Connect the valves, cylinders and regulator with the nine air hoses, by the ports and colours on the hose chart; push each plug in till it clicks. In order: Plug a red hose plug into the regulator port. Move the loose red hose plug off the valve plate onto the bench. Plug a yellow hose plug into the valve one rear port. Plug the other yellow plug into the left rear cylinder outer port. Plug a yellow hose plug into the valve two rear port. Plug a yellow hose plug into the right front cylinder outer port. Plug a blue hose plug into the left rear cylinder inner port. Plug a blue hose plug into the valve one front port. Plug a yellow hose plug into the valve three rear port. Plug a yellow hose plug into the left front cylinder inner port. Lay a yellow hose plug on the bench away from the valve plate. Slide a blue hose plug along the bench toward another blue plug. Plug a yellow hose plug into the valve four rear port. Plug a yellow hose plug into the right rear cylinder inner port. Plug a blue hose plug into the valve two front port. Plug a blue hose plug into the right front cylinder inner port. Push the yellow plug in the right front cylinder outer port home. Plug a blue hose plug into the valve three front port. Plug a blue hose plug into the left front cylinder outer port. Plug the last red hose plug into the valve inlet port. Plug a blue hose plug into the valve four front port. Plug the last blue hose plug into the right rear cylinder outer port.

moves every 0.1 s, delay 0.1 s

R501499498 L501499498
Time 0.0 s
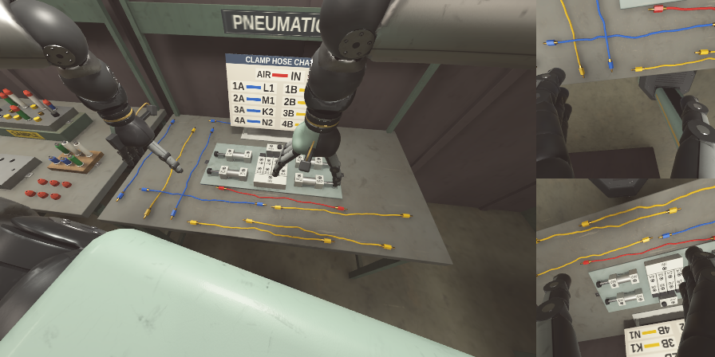C554 R525589318499600499405500530126t500425645i523574647m500574647r477574647e591509287 L420598334501600500595499469126t500576645i523426647m500426647r477426647e377505276 E518554

R501497498 L501497498
R501492499e499493501 L500492499e501493502
R501486499e499486501 L500485499e500485502
R500480498e499480501 L501479498e501480502
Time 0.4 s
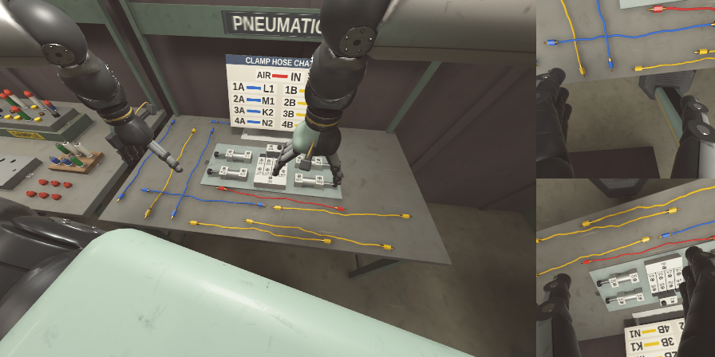C554 R525589318499600499405500530126t500425645i523574647m500574647r477574647e591510287 L420597334501600500595499469126t500576645i523426647m500426647r477426647e377506276 E518554

R500475498e499478500 L501474498e501478500
R501474498e499478500 L501473498e501477500
R501476498e499478500 L501475498e501477501
R501479498e499480501 L501479498e501479502
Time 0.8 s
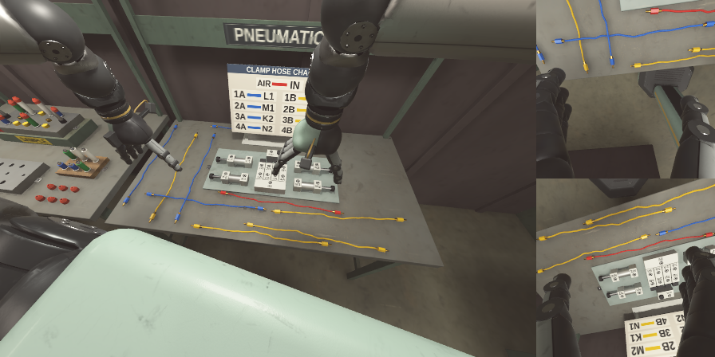C554 R525588318500600499405500530126t500425645i523574647m500574647r477574647e591509287 L421596334501600500595499469126t500576645i523426647m500426647r477426647e377505275 E518554

R501479499e499480501 L500479499e501479502
R500480499e499480501 L500480499e500480502
R500478498e499479500 L501478499e501479502
R501479498e499480501 L501479498e501480502
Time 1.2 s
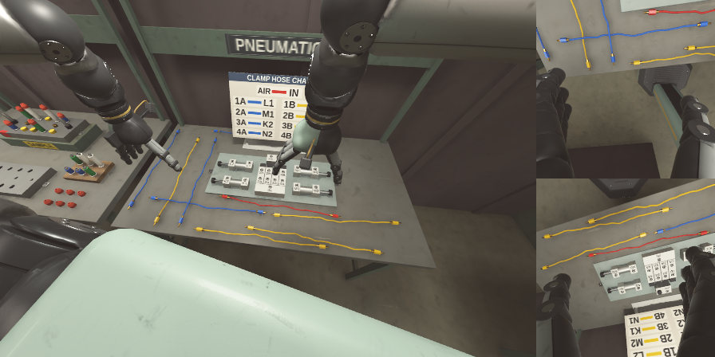C554 R525588318499600499405500530126t500425645i523574647m500574647r477574647e591509286 L420596334501600500595499469126t500576645i523426647m500426647r477426647e377505275 E518554

R501480498e500481501 L501479498e500481502
R501479498e499481501 L501479498e500480502
R501480498e499480501 L501480498e501480502
R501483499e499482502 L500483498e500481503
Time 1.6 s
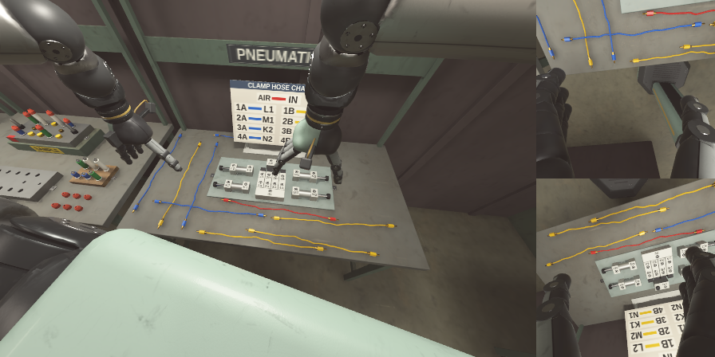C554 R525587318500600499405500530126t500425645i523574647m500574647r477574647e591509287 L421596334501600500595499469126t500576645i523426647m500426647r477426647e377505275 E518554

R501490499e500488503 L501490498e499488504
hold
hold
R501499498 L500498499
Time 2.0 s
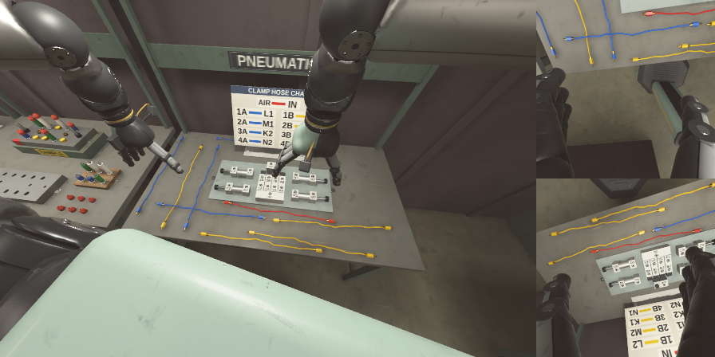C554 R525590318499600499405500530126t500425645i523574647m500574647r477574647e591509287 L421598334501600500595499469126t500576645i523426647m500426647r477426647e377505276 E518554

hold
hold
B502501502
B510505507
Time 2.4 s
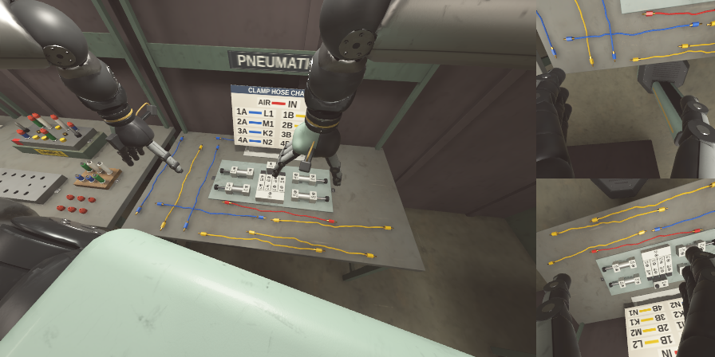C554 R525589318500600499405500530126t500425645i523574647m500574647r477574647e591509287 L420598334501600500595499469126t500576645i523426647m500426647r477426647e377505276 E518554

B522510515
B533516523
B540520529
B546524533
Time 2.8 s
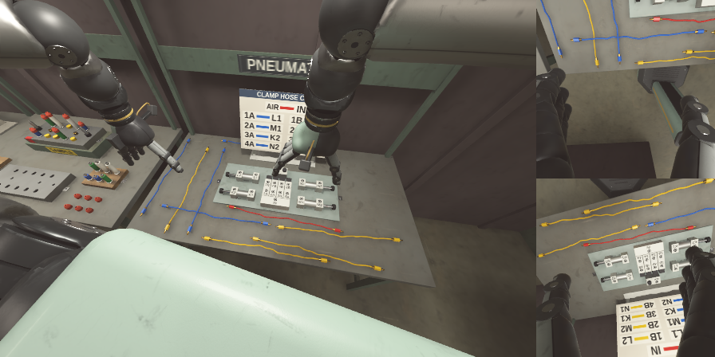C554 R525589319499600500405499530126t500425645i523574647m500574647r477574647e592509286 L420597335501600501595499469126t500576645i523426647m500426647r477426647e378505278 E518554

B547524534
B545523533
B539520529
B530515522
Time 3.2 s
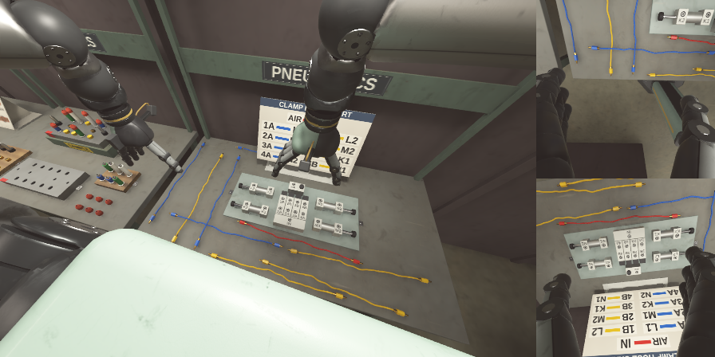C555 R525589317500600499405500530126t500425645i523574647m500574647r477574647e592509282 L420598334501600500595499469126t500576645i523426647m500426647r477426647e378505273 E518554

B520509515
hold
hold
hold
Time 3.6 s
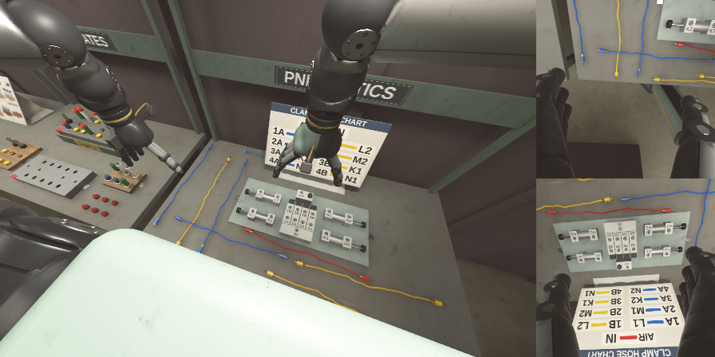C555 R525589316500600499405500530126t500425645i523574647m500574647r477574647e593509285 L421598333501600500595499469126t500576645i523426647m500426647r477426647e377505273 E518554

hold
hold
hold
hold
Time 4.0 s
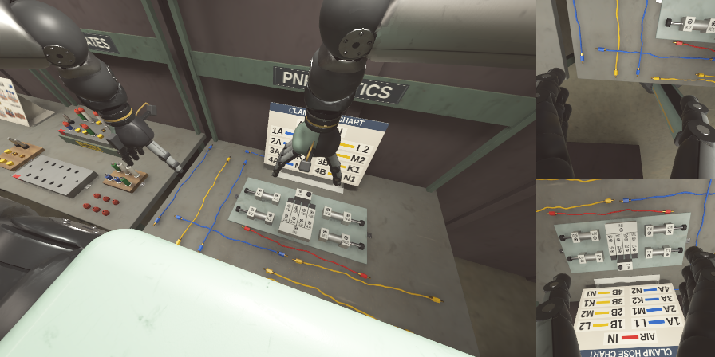C554 R525589318499600499405500530126t500425645i523574647m500574647r477574647e591509288 L420598335501600500595499469126t500576645i523426647m500426647r477426647e377505277 E518554

hold
hold
hold
E498500
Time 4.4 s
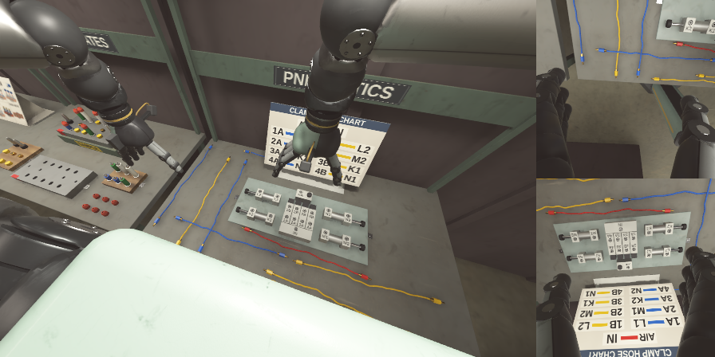C554 R525589317500600499405500530126t500425645i523574647m500574647r477574647e592509287 L421598334501600500595499469126t500576645i523426647m500426647r477426647e377505276 E518554

E482503
E456508
E434512
E431512
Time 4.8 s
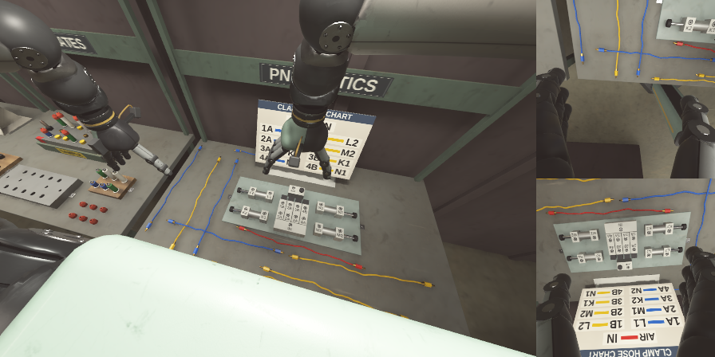C555 R516589320500600499402500520126t500425645i523574647m500574647r477574647e585509296 L410597325501600500598499479126t500576645i523426647m500426647r477426647e373505263 E512555

E450508
hold
hold
hold
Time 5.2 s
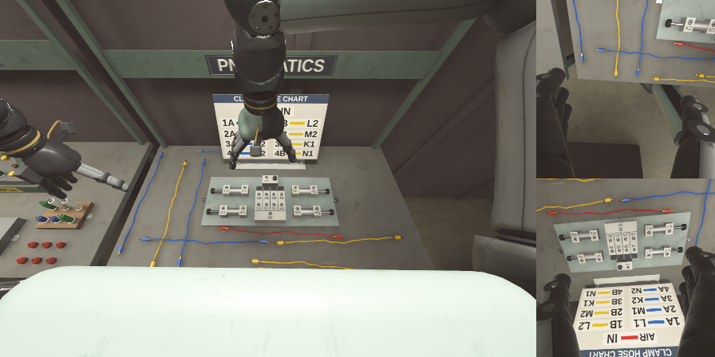C557 R497588321500600499400500499126t500425645i523574647m500574647r477574647e570508313 L393597305501600500600499500126t500576645i523426647m500426647r477426647e369504236 E500557

hold
R501500499
hold
hold
L502499499
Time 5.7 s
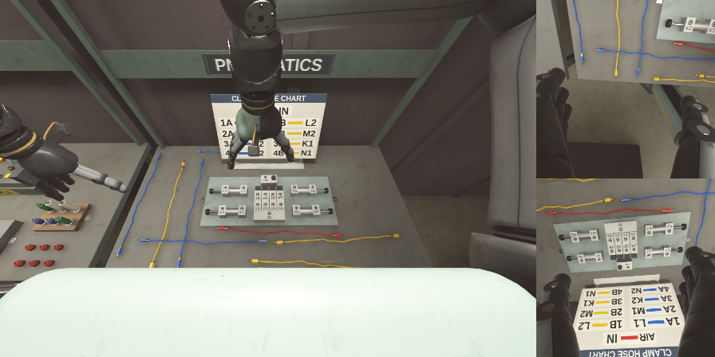C557 R497588321500600499400500499126t500425645i523574647m500574647r477574647e569508313 L392597304501600500600499501126t500576645i523426647m500426647r477426647e370504235 E500557

L502501499500498499500
L502503500501496499500
L503506501502494498500
L504508501502492497500e496507501
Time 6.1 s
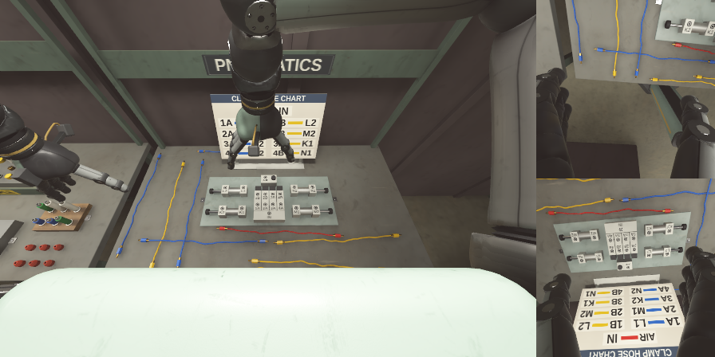C557 R497588321500600499400500499126t500425645i523574647m500574647r477574647e569508313 L392598304502600501600498504126t500576645i523426647m500426647r477426647e369505235 E500557

L505510502502490496500e496507501
L507512504502488495500e495510501
L509514504502486494500e493514501
L511516505502484494500e492516501
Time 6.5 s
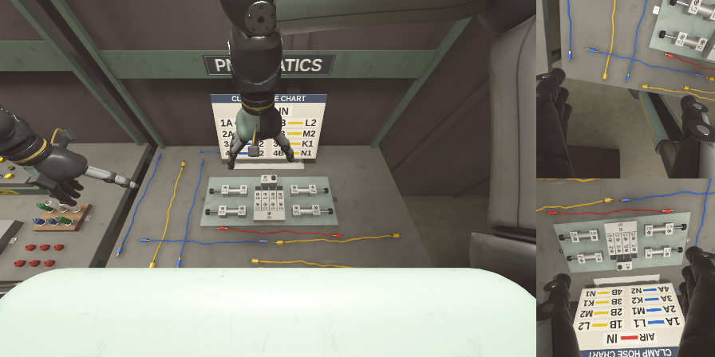C557 R497588321500600499400500499126t500425645i523574647m500574647r477574647e569508313 L394602306508600504598492518126t500576645i523426647m500426647r477426647e367509235 E500557

L512517506503482493500e492518501
L514520506502479491500e491521500
L516520507501478490500e491522501
L519521508501477489500e491524502
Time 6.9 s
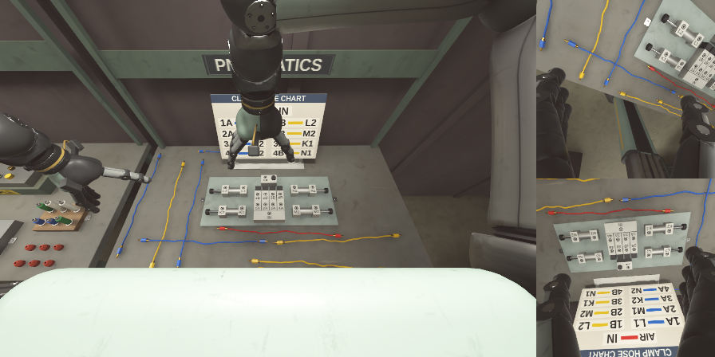C557 R497588321500600499400500499126t500425645i523574647m500574647r477574647e569508313 L399610309517598510588480544126t500576645i523426647m500426647r477426647e363516234 E500557

L522522509500475488500
L525522509499474487500
L528522509498472485500
L531521510497471484500
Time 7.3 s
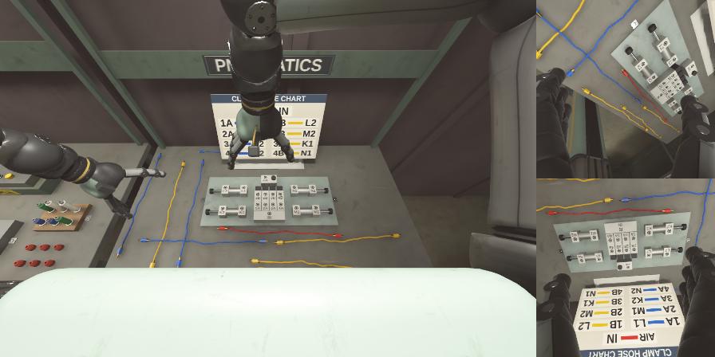C557 R497589321500600499400500499126t500425645i523574647m500574647r477574647e570508313 L408620314530594518561467572126t500576645i523426647m500426647r477426647e360527236 E500557

L533520510495470483500e494534505
L536520509493470482500e495536507
L539518510492470480500e497533509
L541517509490470479500e499533510
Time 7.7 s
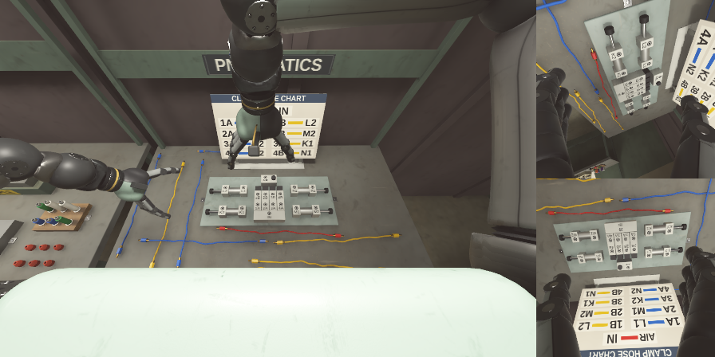C557 R497588321500600499400500499126t500425645i523574647m500574647r477574647e570508313 L424631320545585529507465593126t500576645i523426647m500426647r477426647e357544239 E500557

L542515508488470479500
L545513507486469478500
L546511506485470477500e504533514
L547509504483470476500e505530515
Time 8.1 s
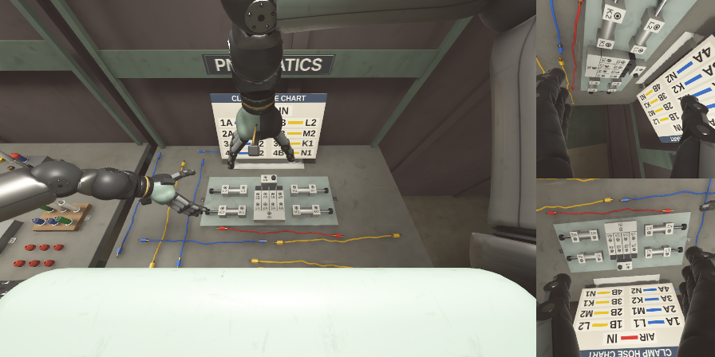C557 R497588321500600499400500499126t500425645i523574647m500574647r477574647e570508313 L440636324555575536462485591126t500576645i523426647m500426647r477426647e357555242 E500557

L547506503482472476500e506529515
L548506500480473476500e509530518
L547505499479474476500e510529518
L547503498478475476500e511528518
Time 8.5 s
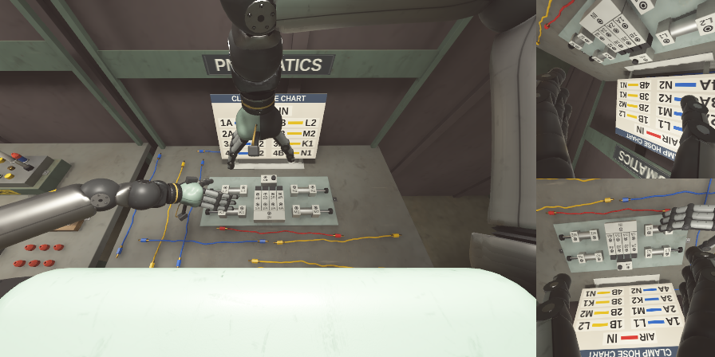C557 R497588321500600499400500499126t500425645i523574647m500574647r477574647e569508313 L461640326564564542429529565126t500576645i523426647m500426647r477426647e360569249 E500557

L545502495477476476500e513526518
L544501493476477476500e514524519
L542500491476479478500e515523520
L540499490476481479500e516521520
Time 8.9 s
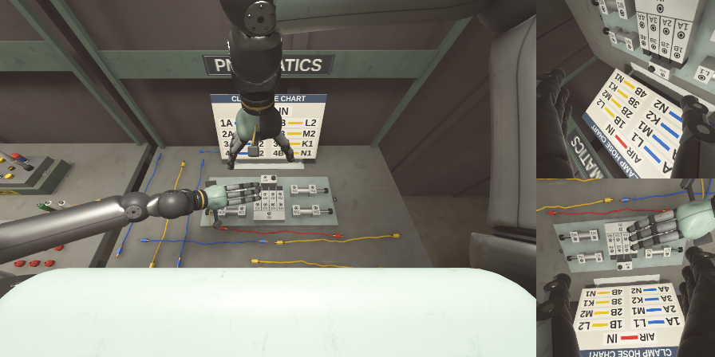C557 R496588321500600499400500499126t500425645i523574647m500574647r477574647e569508313 L480641325570554546432571520126t500576645i523426647m500426647r477426647e365580257 E500557

L539499488475481479500e517519520
L536499487475482480500e517517520
L534500486476484482500e517516519
L531500486477485483500e517514518
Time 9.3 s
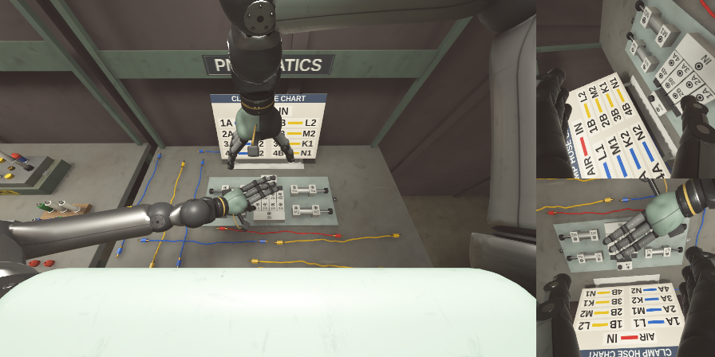C557 R496588321500600499400500499126t500425645i523574647m500574647r477574647e569508313 L496641321573548548459588474126t500576645i523426647m500426647r477426647e372588266 E500557

L528499485478486485500e517512517
L525500484478487486500e516510516
L523500485480488487500e515509516
L520500486481489489500e515507515
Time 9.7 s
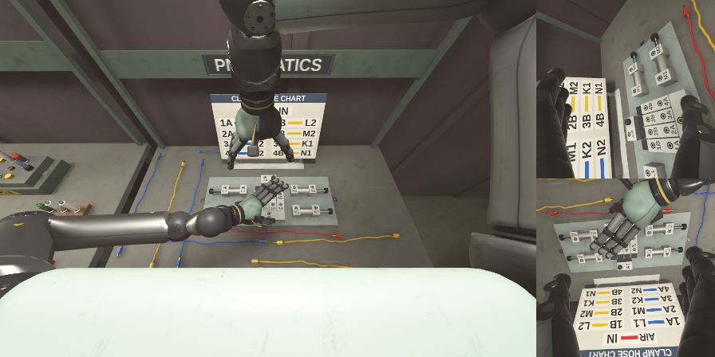C557 R496588321500600499400500499126t500425645i523574647m500574647r477574647e569508313 L509641315575546547489579439126t500576645i523426647m500426647r477426647e379594273 E500557

L518500486482491490500e514506513
L516500486484492491500e513505512
L513501487486492492500e512504511
L511500489488493494500e511503510
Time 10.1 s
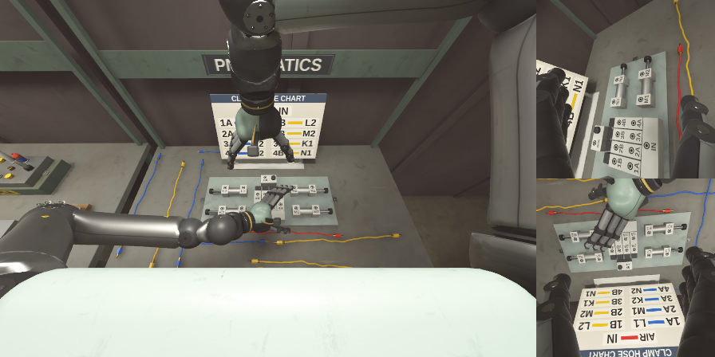C557 R496588321500600499400500499126t500425645i523574647m500574647r477574647e569508313 L516642310576546545511559420126t500576645i523426647m500426647r477426647e385597279 E500557

L509501490490494495500e509502509
L508501490491495495500e508502507
L506501493493496497500e506501506
L505500495495498498500e505500505
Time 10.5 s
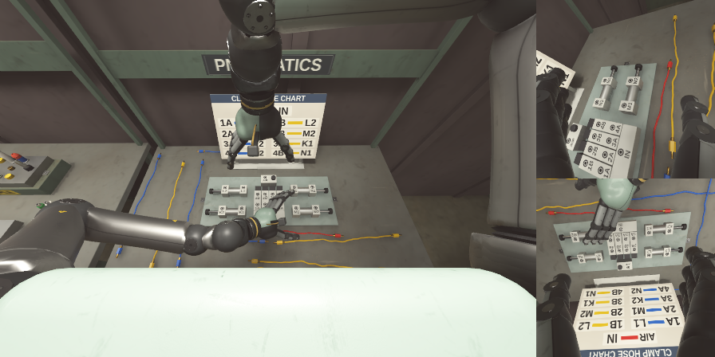C557 R496588321500600499400500499126t500425645i523574647m500574647r477574647e569508313 L520642306576547545524544413126t500576645i523426647m500426647r477426647e389599282 E500557

L503500496497499498500e503499503
L502500497498499499500
hold
hold
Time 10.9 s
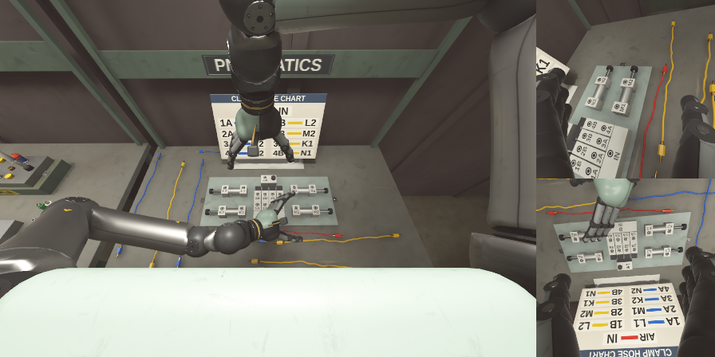C557 R496588321500600499400500499126t500425645i523574647m500574647r477574647e569508313 L522643305576547544528538412126t500576645i523426647m500426647r477426647e390599283 E500557

hold
hold
hold
L501499498
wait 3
Ri500502499r500502499
Ri500510496r500510496
Ri500517491r500517491
Ri500515492r500515492
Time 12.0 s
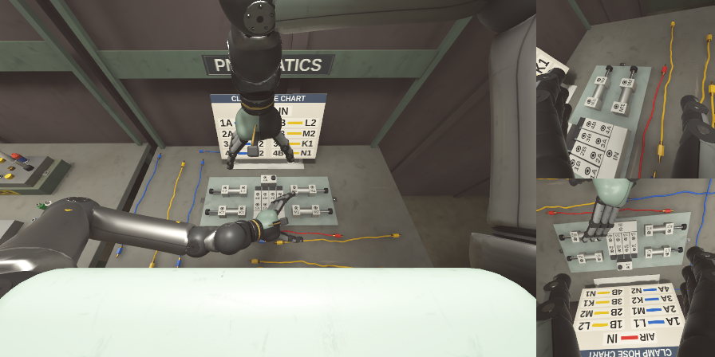C557 R496588321500600499400500499126t500425645i523577646m500574647r477577646e569508313 L522643304576547544528538412126t500576645i523426647m500426647r477426647e390599283 E500557

Ri500516490r500516490
Ri500515489r500515489
hold
hold
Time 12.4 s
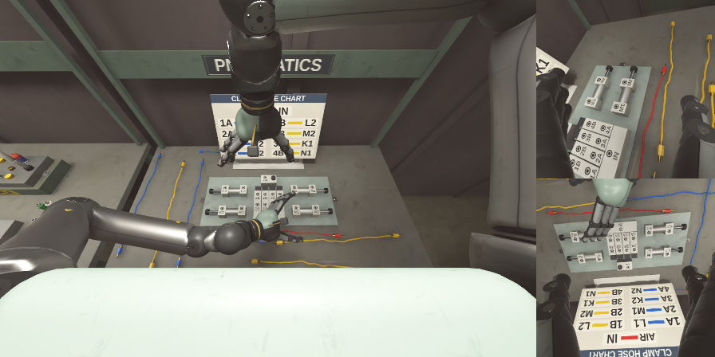C557 R496588321500600499400500499126t500424645i523598633m500574647r477598633e569508313 L522643304576547544528538412126t500576645i523426647m500426647r477426647e390599283 E500557

Ri500503497r500503497
Li500498499r500498499
Li500491496r500491496
Ri500504496r500504496 Li500483491r500483491
Li500481489r500481489
Li500481487r500481487
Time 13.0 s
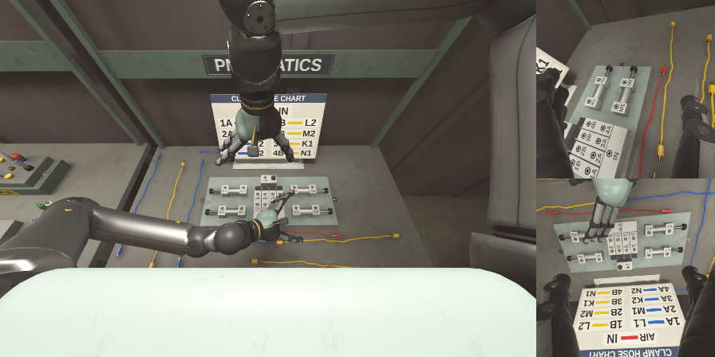C557 R496588321500600499400500499126t500424645i523600632m500574647r477600632e569508313 L522643304576547544528538412126t500576645i523418643m500426647r477418643e390599283 E500557

Li500486490r500486490
Li500492494r500492494
hold
Li500499499r500499499
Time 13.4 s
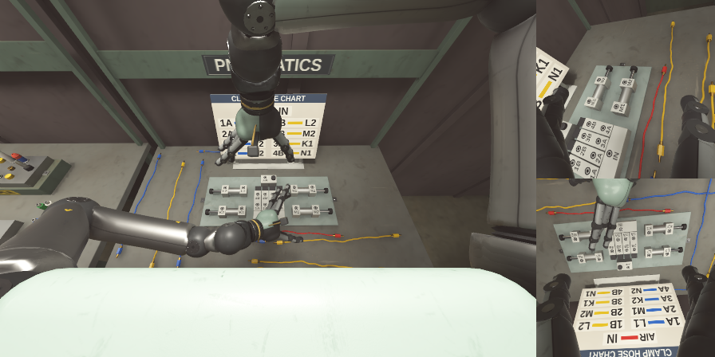C557 R496588321500600499400500499126t500424645i523600631m500574647r477600631e569508313 L522643304576547544528538412126t500576645i523398630m500426647r477398630e390599283 E500557

R501512499t500503500i500503498m500497500r500503498e499501500 L495501488t500496500m500504500
R501534499t500507500m500493500e497500500 L486503469t500493500m500507500
R500549498t500510500m500491500e493501501 L480505456t500490500m500509500
R500553498t500511500m500490500e490508505 L478505452t500490500m500510500
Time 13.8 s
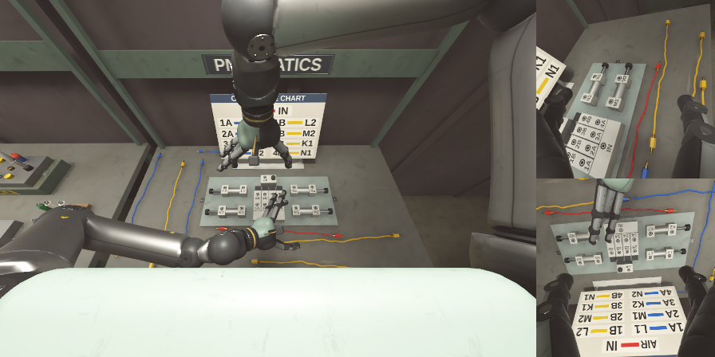C557 R496598321500600499400500499121t500429645i523602630m500568647r477602630e568508312 L517644296576548544527538412121t500570645i523397629m500432647r477397629e388601278 E500557

R501554498t500509500m500490500e491520511 L477506452t500491500m500510500
R502554499500499501500t500508499m500489499e493529514 L478506453t500492500m500511500
R509551499500496501500t500506499m500489499e501534514 L480506454501500499500t500494500m500511500
R519548496500491501500t500506500m500489500e511534512 L480506454t500494500m500511500
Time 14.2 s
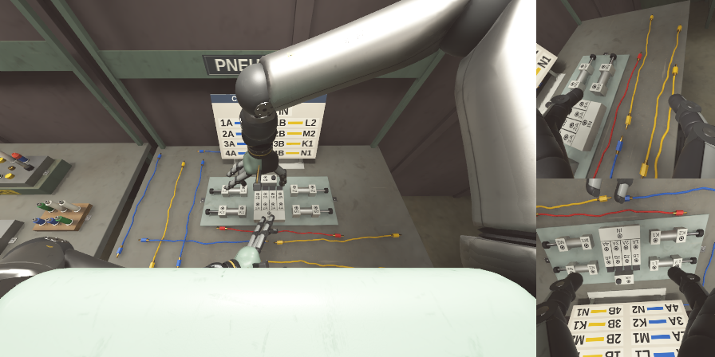C557 R497622321500600499400500498097t500440645i523603629m500555647r477603629e564515317 L508647277576548544527538412098t500560646i523397629m500445647r477397629e381604262 E500557

R530544492500485501500t500506500m500490499 L479506453t500494499m500511500
R539537490500480501500t500508500m500489494 L479506453t500493499m500511500
R543532489499477500500t500509500m500489490 L484505463t500492499m500511500
R544531489499477500500t500509499m500489486 L493502481t500491500m500512500
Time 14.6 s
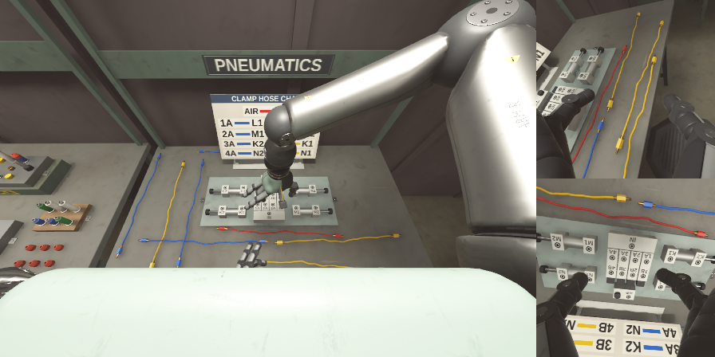C557 R510640318500600498404499473076t500447645i523603629m500541643r477603629e572527320 L498650257576547545527539412078t500553645i523397629m500458647r477397629e375602246 E500557

R544531490499477501500t500509496m500490490e532513496 Lt500491500m500512500
R544531491499477501500t500509493m500490494e536519494 L501500501t500491500m500512500
R545531490499477501500t500509490m500490498e542529491 Lt500491500m500511500
R545531489499476501500t500509487m500490499e548537486 Lt500491500m500506500
